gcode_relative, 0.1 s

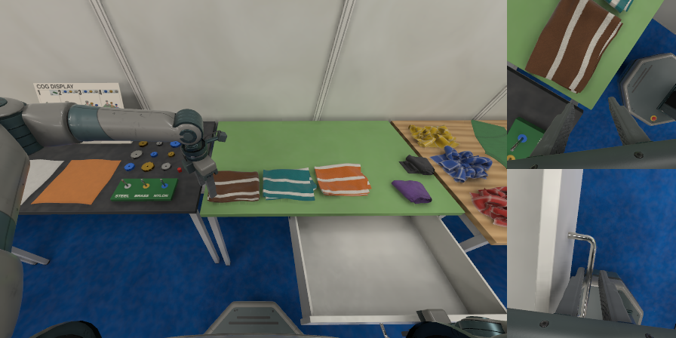R 122 -479 697, -1 0 -100, -100 -1 1, 26. L 527 163 932, 0 0 -100, -76 -65 0, 60. Base. Head 0 48. Camera 134 0 1472, 67 0 -75, 0 -100 0

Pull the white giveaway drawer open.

T1 G91 G1 X0.1 Y-0.3 Z0.6 A0.0 B0.0 C0.0 S34.0
T2 G91 G1 X-0.2 Y-0.4 Z0.2
